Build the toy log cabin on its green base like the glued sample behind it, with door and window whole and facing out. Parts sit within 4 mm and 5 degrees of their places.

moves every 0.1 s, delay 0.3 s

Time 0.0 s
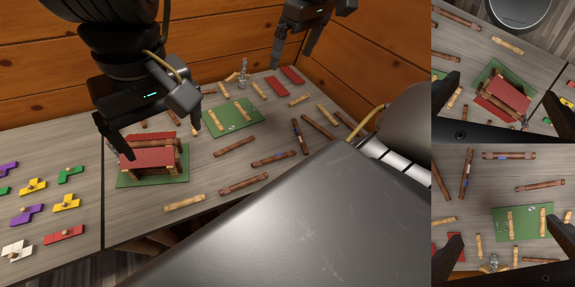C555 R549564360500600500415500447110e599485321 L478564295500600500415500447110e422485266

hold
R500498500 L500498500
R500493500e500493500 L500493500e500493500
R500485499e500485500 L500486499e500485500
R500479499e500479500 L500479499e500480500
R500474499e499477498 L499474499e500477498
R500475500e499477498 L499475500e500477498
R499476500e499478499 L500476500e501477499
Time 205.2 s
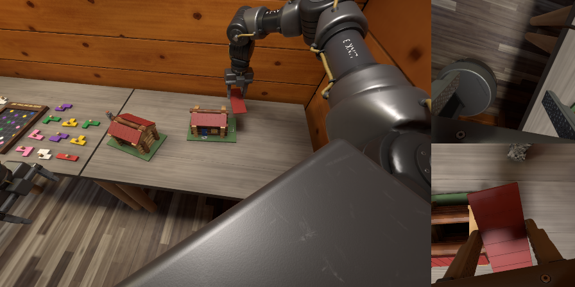C555 R522633406500600500599500516057e560539364 L376628289500600500509500600110e356536236

R472500497500471500500
R472500497500471500500e477504499
R472501497500470500500e476504498
R473503497500470500500e475501497
R472502497500470500500e475504497
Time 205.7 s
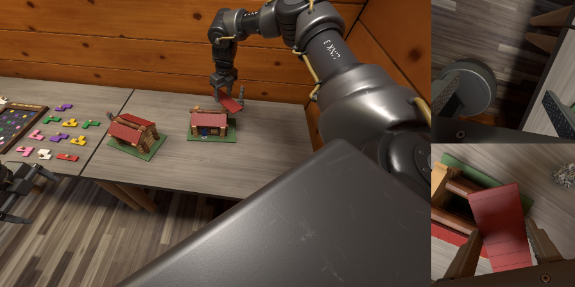C555 R507633405500600500576500565057e547540364 L376628289500600500509500600110e356536236

R475503497500472500500
R480504498500473500500
R485504499500477500500e485503497
R490503499500484500500e492506499
R495502499500491500500
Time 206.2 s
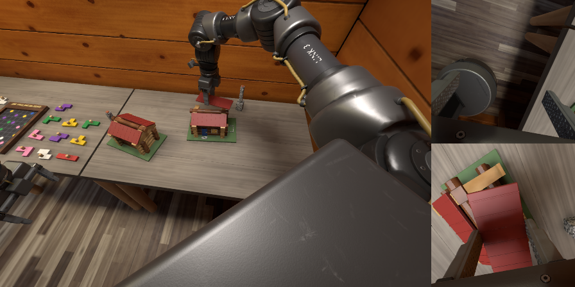C555 R492634403500600500531500595057e534542363 L376628289500600500509500600110e356536236

hold
hold
hold
hold
R501500498 B502500500
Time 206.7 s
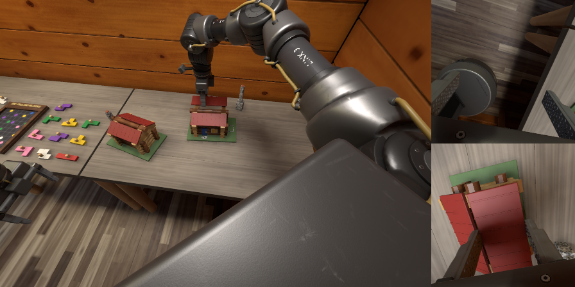C555 R487636403500600500505500600057e529543362 L376627289500600500509500600110e356536236

R502500497 B503500500
R502500496 B505500499
R503500494 L500500501 B507500499
R504499493 B509500499
R505500492 L501500501 B510500498
R505500490500499500500 L501500501 B511500498
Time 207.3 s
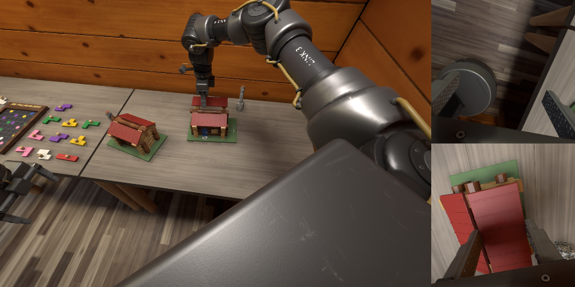C555 R488636402500600500505500600057e530543362 L376627289500600500509500600110e356536236

R506500489 B512500498
R505500488 B513500498
R505500487 L500500500 B515500497
R505500486 B515500497
R506500486 B516500498
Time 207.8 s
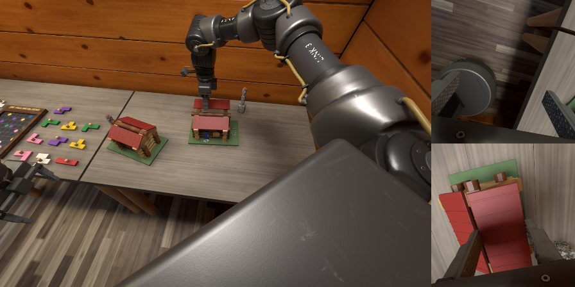C555 R491635397500600501504499600057e537541363 L376627289500600500509500600110e356536237

R507500486499499500500 B516500498
R506499485 B517500497
R506499485 B517500497
R506500486 B516500498
R506500486 B516500498
